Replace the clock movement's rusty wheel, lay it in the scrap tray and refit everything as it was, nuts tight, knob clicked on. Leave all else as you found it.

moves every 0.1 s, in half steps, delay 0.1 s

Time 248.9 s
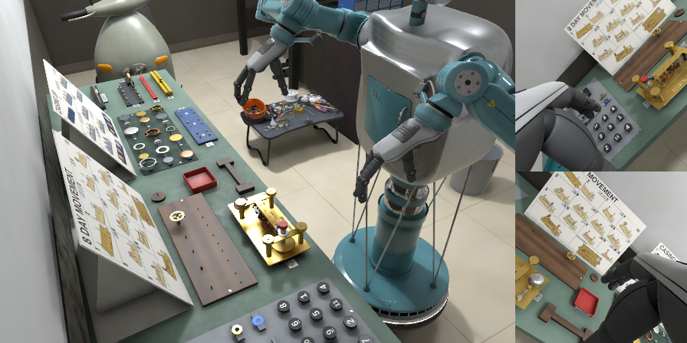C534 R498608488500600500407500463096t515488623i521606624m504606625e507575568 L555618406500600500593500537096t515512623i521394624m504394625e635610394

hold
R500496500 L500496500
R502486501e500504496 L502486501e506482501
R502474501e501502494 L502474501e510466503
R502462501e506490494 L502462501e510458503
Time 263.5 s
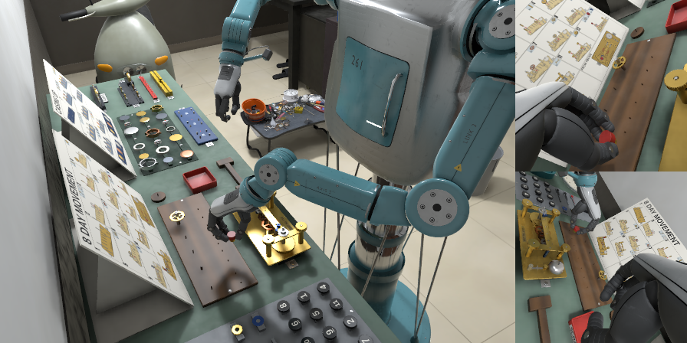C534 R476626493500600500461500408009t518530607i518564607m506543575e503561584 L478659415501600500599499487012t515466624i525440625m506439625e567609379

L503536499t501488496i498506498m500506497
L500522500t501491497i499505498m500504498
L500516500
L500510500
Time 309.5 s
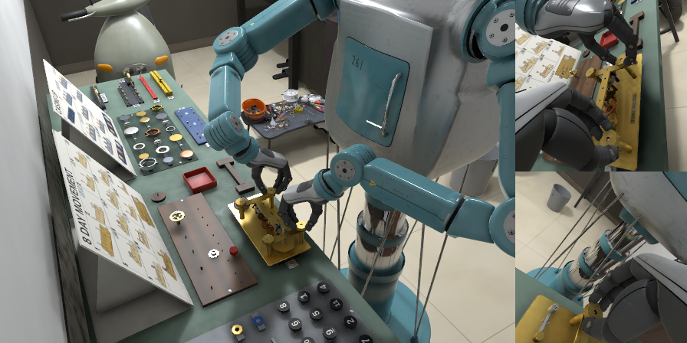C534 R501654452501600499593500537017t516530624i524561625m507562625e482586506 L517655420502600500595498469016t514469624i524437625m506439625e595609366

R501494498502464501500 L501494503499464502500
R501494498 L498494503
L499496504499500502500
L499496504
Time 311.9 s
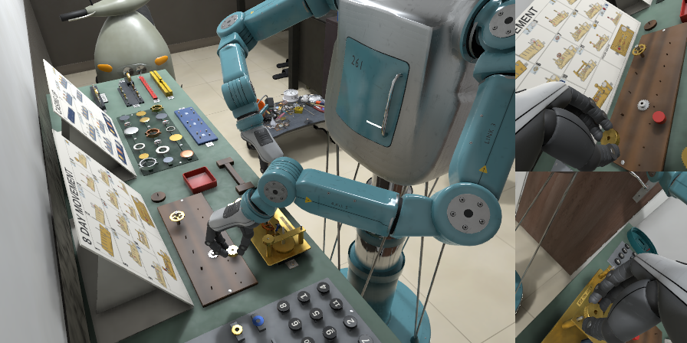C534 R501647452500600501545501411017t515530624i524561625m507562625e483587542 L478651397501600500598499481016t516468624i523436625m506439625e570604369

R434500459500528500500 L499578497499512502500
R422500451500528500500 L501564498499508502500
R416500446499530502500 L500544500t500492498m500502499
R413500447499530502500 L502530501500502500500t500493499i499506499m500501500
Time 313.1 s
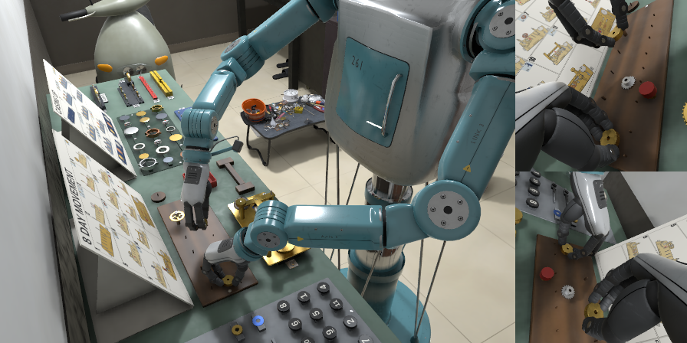C534 R460658427501600500474500403017t515530624i524561625m506562625e486596518 L476669395500600500596500472016t515469624i524436625m506439625e568607374

R502546501502512501500
R502530501 Lt501491498
R501514498 Lt501490498
hold
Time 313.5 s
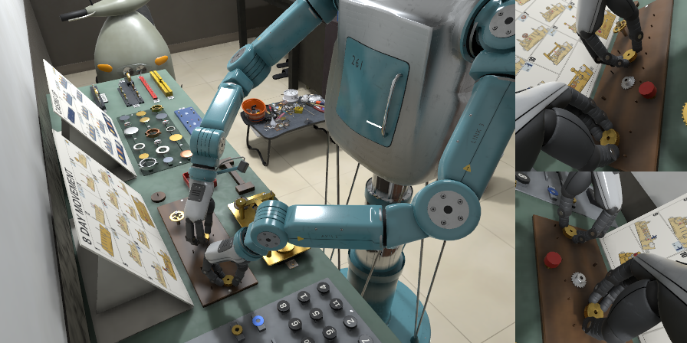C534 R460669427500600501465501406017t515530624i524561625m506562625e489600515 L476669395500600500596500472016t515469624i524436625m506439625e568607374

Lt502489497
hold
hold
Rt500506499i500498500m500497499 Lt501494499i499504499m500502500
Rt500501500i500499500m500499500 Lt500499500i500501500m500501500
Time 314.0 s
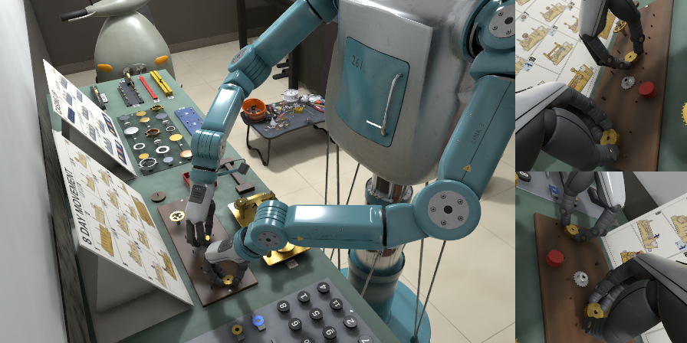C534 R460669427500600501465501406017t515530624i524561625m506562625e489600515 L476669395500600500596500472016t515468624i524436625m506439625e568607374

Rt500499500i500501500m500501500 Lt500501500i500499500m500499500
Rt500499500i500502500m500502500 Lt500501500i500498500m500498500
R500502500t500498500i500503500m500502500 Lt500502500i500498500m500497500
Rt500498500i500503500m500503500 Lt500503500i500497500m500497500
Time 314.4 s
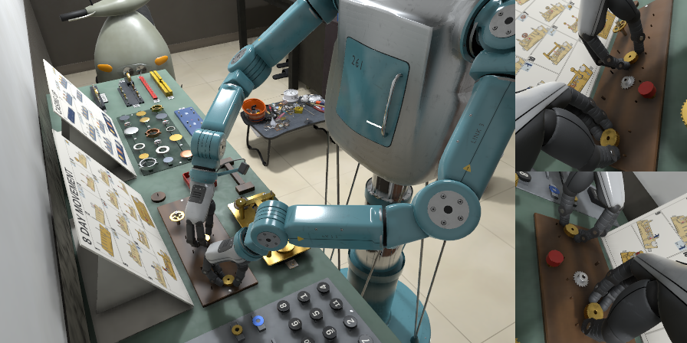C534 R460669427500600501465501406020t515528624i524563625m506564625e489600515 L476670395500600500596500472020t515470625i524434626m506437625e568607374

Rt500496500i500504500m500503500 Lt500506500i500495500m500494500
R500500500t500498500 Lt500507500i500494500
Ri500503500m500502500
Lt501504500i500497500
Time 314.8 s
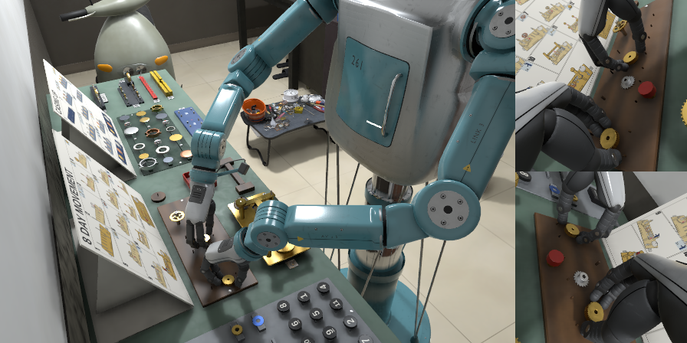C534 R460669427500600501465501406027t515525624i524567625m506567625e490600515 L476670395500600500596500472031t515476624i524429625m506431625e568607374

Ri500501500 Lt500501500
Rm500501500 Lt500499500
Lt500498500i501500500
Lt500496500i500501500m500501500
Lt501492499i500504500m500503499
Lt501488497i499507499m500505498
R500490500 L500490500t500491498
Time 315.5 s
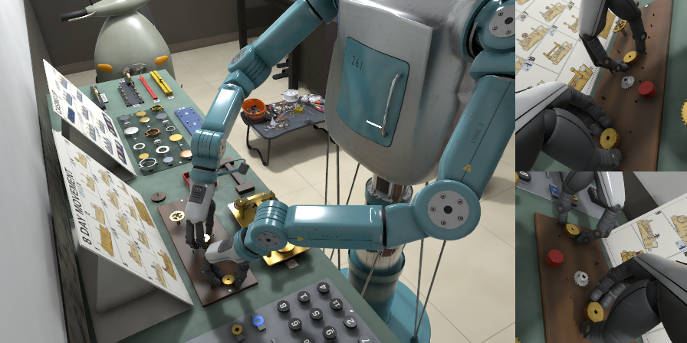C534 R460669427500600501465501406028t515525624i524568625m506568625e490600515 L476670395500600500596500472026t516472624i524430625m506433625e568607374

R500476500 L500476500t499505501i500499500m500497501
R500458500i500501500 L498458499t499509502
R500444500m500501500 L499442502t500509501
R502428504500506500500 L503426502500506500500t500504500
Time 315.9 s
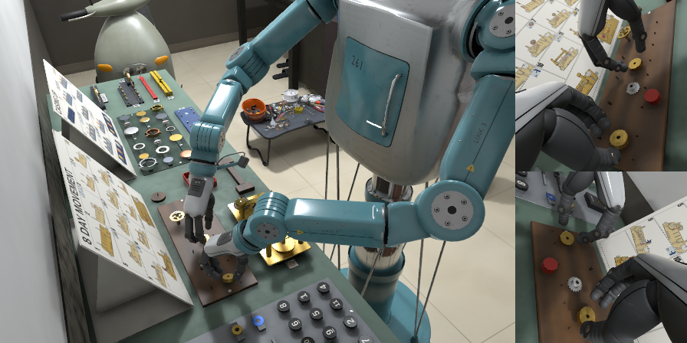C534 R460663427500600501465500406028t515525624i524568625m506568625e488599516 L476663395500600500596500472028t515474624i524431625m506431625e568606373

R507418505500512500500 L508418506500512500500t500501500
R515436510500524500500 L513436509500522500500t500499500
R520464514500532500500 L519464515501532498500
R523486516500538500500 L523486516501538498500
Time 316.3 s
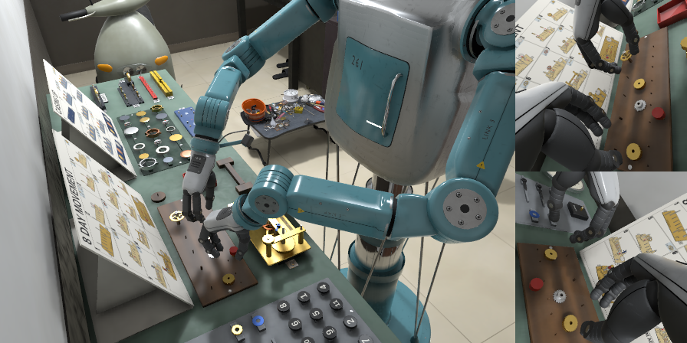C534 R462649429500600500454500411029t515525624i524569625m506569625e486596521 L478649397500600500592500461031t515476624i524430625m506431625e569601368

R523494516500538500500 L525494517500540500500
R525498517500538500500e514518505 L523498516500538500500
R526500515500538500500 L523498516500538500500
R523502516500538500500 L522500518501538498500
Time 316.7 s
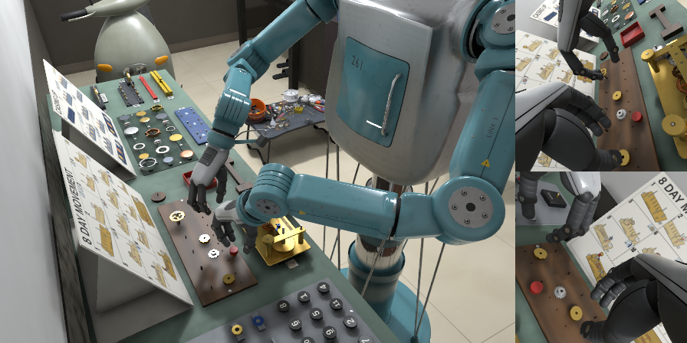C534 R467647432500600500431500428029t515525624i524569625m506569625e489600523 L483648400500600500577500436030t515476624i524430625m506431625e569599365

R523500516500538500500 L523502516501538498500
R523500516500538500500 L522502518500538500500
R525500517500538500500 L523500519500538500500
R523500516500538500500 L525498517500538500500
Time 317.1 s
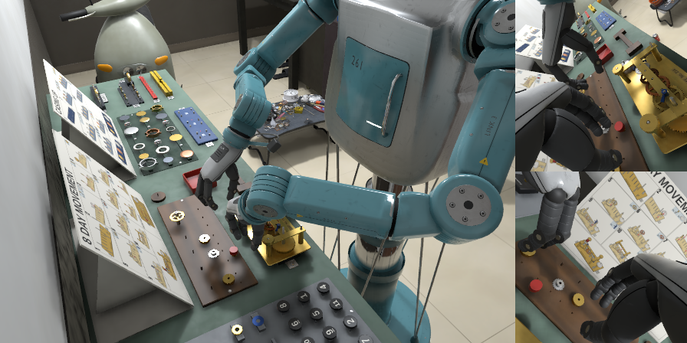C534 R472647435500600499414500450029t515525624i524569625m506569625e493605522 L488648404500600500556500417030t515476624i524430625m506431625e568598365

R523500516503538499500 L523500516501538498500
R524500514503536499500 L523502516501538498500
R523502516500536500500e518514481 L523502516500536500500
R525504517500538500500e520514482 L523502516500536500500
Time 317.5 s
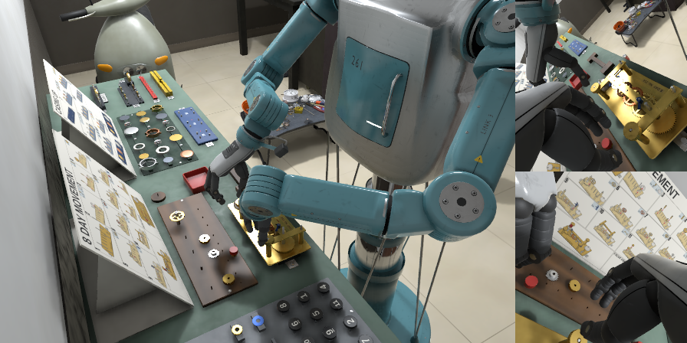C534 R477647439500600500403500475029t515525624i524569625m506569625e498609518 L493648407500600500531500405030t515476624i524430625m506431625e566597366

R525506517500538500500 L522504518500536500500
R520516514502530501500 L517516514500532500500
R513528509502522501500 L513528509500524500500
R507532505500512500500 L508532506
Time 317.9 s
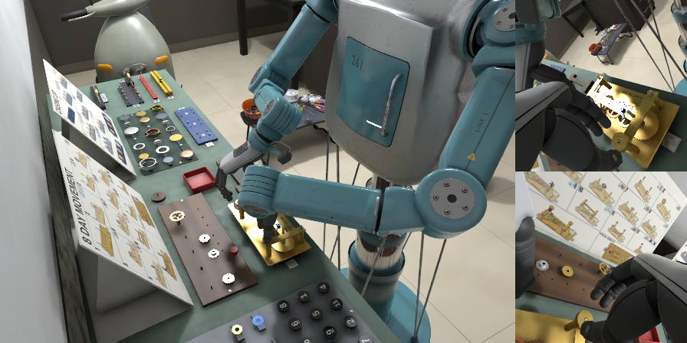C534 R482650442500600500400500500029t515525624i524569625m506569625e502612515 L497650410500600500507500400030t515476624i524430625m506431625e564597367

R503528502 L503528502500508500500
R502518501500506500500 L500518500498538499500
R500508500500510500500 L500508500498576499500
R498502499500508500500 L497500501500596500500
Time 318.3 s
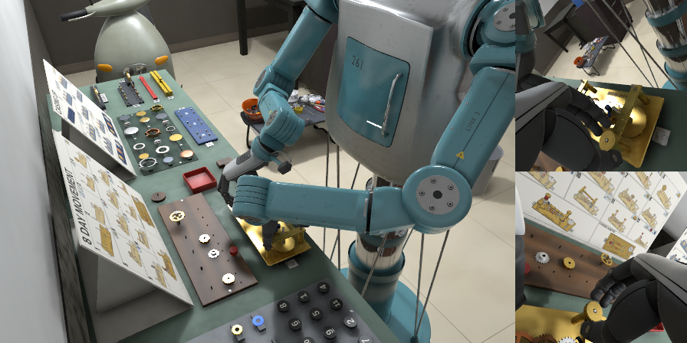C534 R483655442500600500400500506029t515525624i524569625m506569625e505615515 L498655411500600500485500401030t515476624i524430625m506431625e561598371

L499498502500600500500
L500498500500600500500
L500500500500602500500
L500500500498602499500
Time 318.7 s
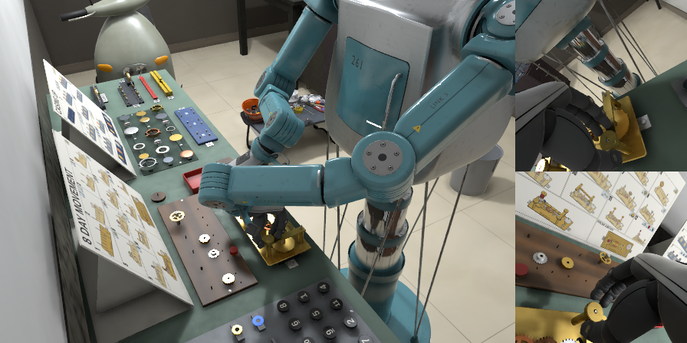C534 R482655442500600500400500508029t515525624i524569625m506569625e506615514 L498655411500600501423500436030t515476624i524430625m506431625e544591383

L500500500497602501500e461468553
L504502498499602502500m501496501
L503502499500596500500m501496501e485482519
L500500500500564500500m500499500
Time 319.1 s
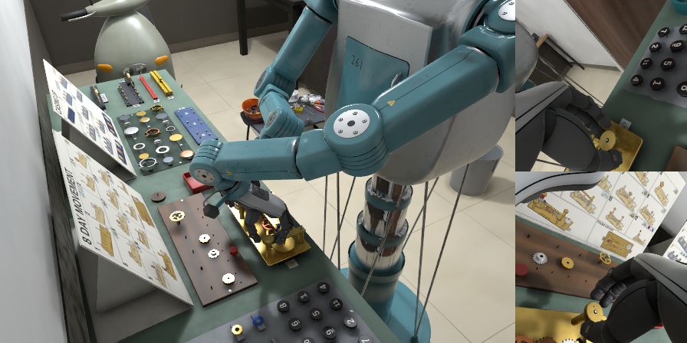C534 R482655442500600500400500508029t515525624i524569625m506569625e506615514 L498655411500600501400500505030t515476624i524430625m506431625e536585395

hold
L500500500500504500500
hold
hold
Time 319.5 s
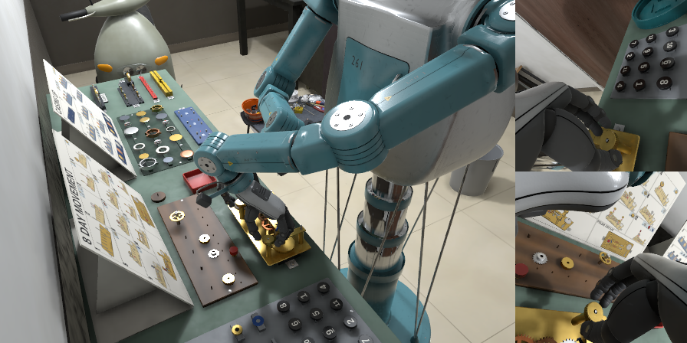C534 R482655442500600500400500508029t515525624i524569625m506569625e506615514 L498655411500600500403500524031t515476624i524430625m506430625e535584395

hold
R499500502500498500500t500502500i500498500m500498500 L500500500500498500500t500498500i500502500m500502500
Rt500505500i500495500m500495500 L500500500500496500500t500495500i500505500m500505500
R499500502500496500500 L500500500500496500500
R500500500500496500500t500504500i500495500m500495500 L499500502500496500500t500496500i500505500m500505500
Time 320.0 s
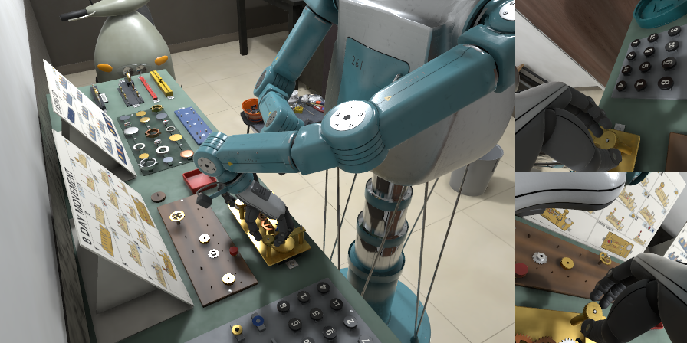C534 R482655443500600500400500507023t515528624i524566625m506566625e506615514 L498655411500600500403500522025t515473624i524433625m506433625e535584396

R500500500500496500500t500501500i499496500m500495500 L500500500500496500500t500501500i500505500m500505500
R500500500500488500500t500506498i499497499m500497499 L500500500500488500500t500499500i500501500m500501500
R500500500501454498500t501514496i498494498m500495497e471484541 L500500500500454500500t501491498i499503499m500503498
R500500500501416498500t502520493i498491497m500493496 L500500500500416500500t501483495i499506498m500506497e506498480
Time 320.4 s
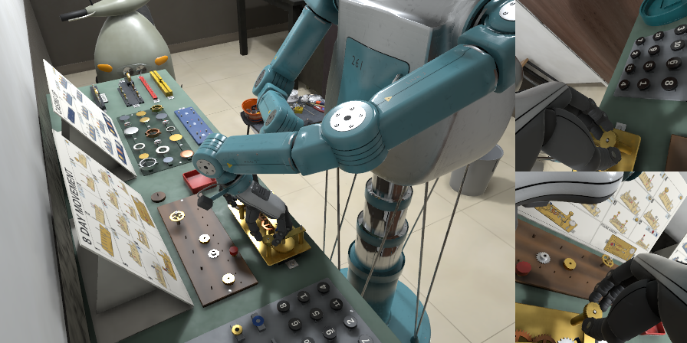C534 R482655443500600500400500498018t515530624i524563625m506563625e505615515 L498655411500600500401500514021t515472624i524437625m506437626e535584396

R498500499500396500500 L500500500500396500500t502480493i499508497m500509496
R500500500498390499500t501519494i499490497m500492497 L500500500500392500500t502482494i499508497
R500498500498390499500e446438570 L500500500500392500500t502481494i498510497m500509496
R500498500498392499500 L500498500500394500500i498509497
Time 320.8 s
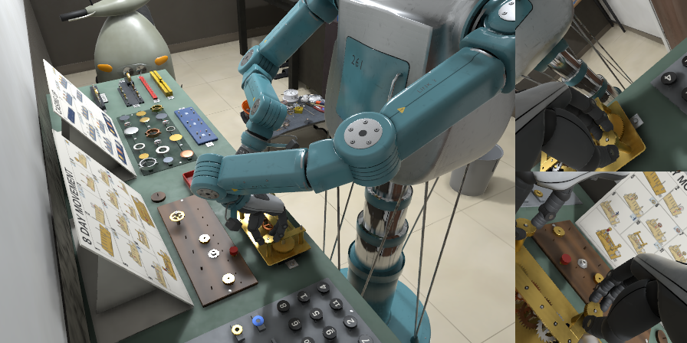C534 R482655443500600501428501431016t516531624i524562625m506562624e495606531 L498655411500600500418500443016t515469624i524438625m506438624e539586388

R500500500498396499500 L500498500500398500500m499509497
R500500500499402497500 L500500500502402501500
R500500500499410497500 L500500500502410501500
R501500498498416499500e463444469 L500498500502416501500e570514449
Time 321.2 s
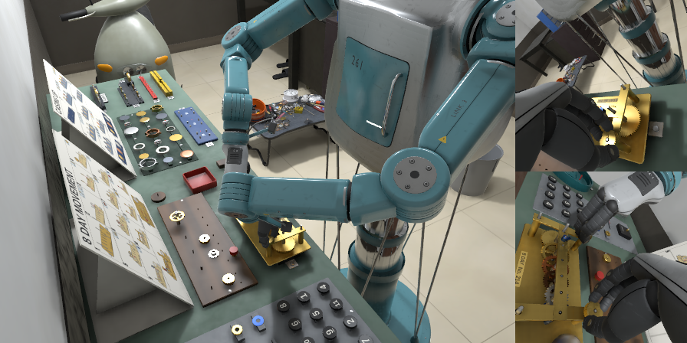C534 R482655443500600501493501400015t516532624i524562625m506562625e485592537 L498655411500600500477500403016t515469624i524438625m506438625e553592372

R500500500500418500500 L499500502500418500500
R500500500500416500500 L499500502500416500500
R501500498501412498500 L500500500502412501500e560502463
R501498498499408497500 L500500500503408499500
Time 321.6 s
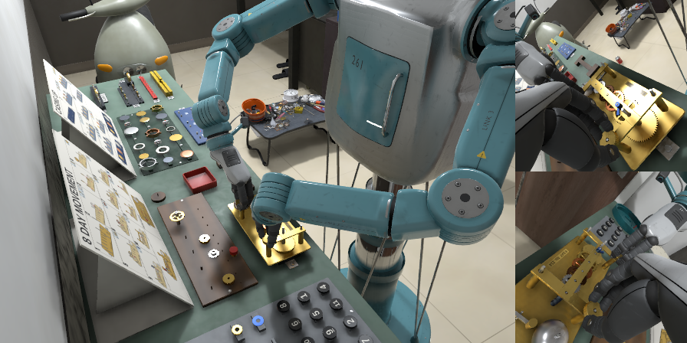C534 R482655443499600500551501414015t516532624i524562625m506562624e479584530 L498655411500600499537499407016t515469624i524438625m505439625e567595363

R501498498498406499500 L500500500501408498500
R503498499500404500500 L501500503500406500500
R503500499500400500500 L501500503500402500500
R503500499500396500500t499518494e522484388 L499500502502396501500
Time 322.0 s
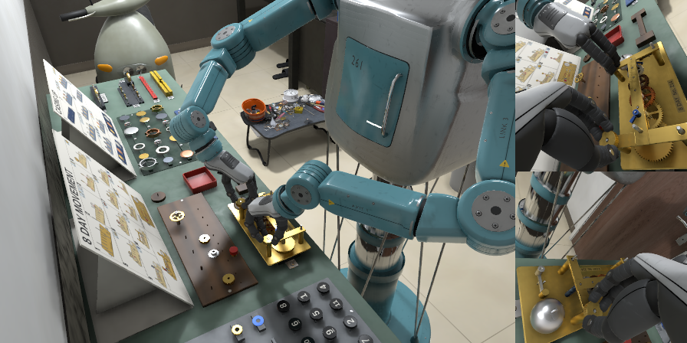C534 R482655443500600500594500466015t516532624i524562625m506562625e480585513 L498655411501600499587499451015t514469624i524438625m505438625e578597359

R503498499502394501500 L497500501500392500500
R502498501502392501500 L497500501500390500500
R502500501502390501500 L497500501499390502500t504481493
R502500501502390501500 L498500499497390501500
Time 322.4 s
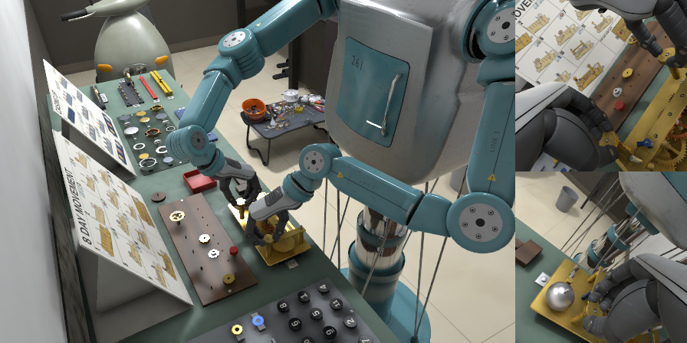C534 R482655443500600499591500541015t515532624i524562625m506562625e486582491 L498655411500600501597499526016t514469624i524439625m505439625e581611371

R502498501502390501500 L498500499498390499500
R502500501502402501500 L500500500498402499500e454522595
R502500501502442501500 L500500500498442499500
hold
